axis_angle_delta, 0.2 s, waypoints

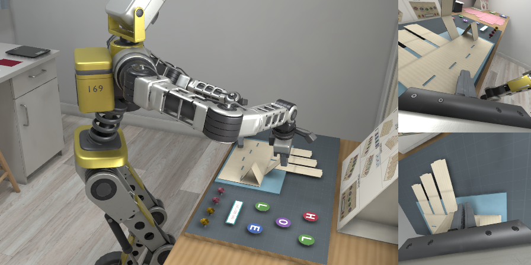R 497 -268 90, 22 22 -95, -50 -81 -31, 4. L 434 -34 40, -13 -89 -44, -99 15 -1, 0. Base. Camera -120 -1441 817, 24 86 -44, 97 -26 3

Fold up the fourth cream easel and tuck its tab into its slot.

right position: -2.8 2.3 2.2; rotation: -0.96 -0.27 -0.07 6.7; gripper: 0.7
left position: -0.2 0.2 -1.6; rotation: 0.99 0.16 0.02 2.2
base: 0.0 0.0 0.0
